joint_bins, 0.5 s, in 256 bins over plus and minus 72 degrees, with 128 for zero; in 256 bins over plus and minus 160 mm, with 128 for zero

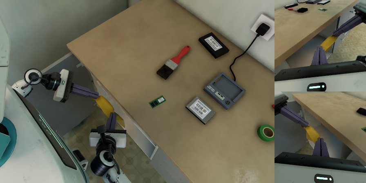R joints 30 33 -89 126 -12 -57 -123, 334 62 836, 56 59 -58, 73 -69 0, 2. L joints -35 6 19 132 -119 67 -60, 334 192 837, 59 -56 -57, -69 -73 0, 2. Torso joints 398. Camera 206 -214 1640, 32 33 -89, 75 -66 2

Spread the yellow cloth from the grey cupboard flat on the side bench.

147 112 139 144 155 100 118 0 139 150 154 143 157 150 153 3 127
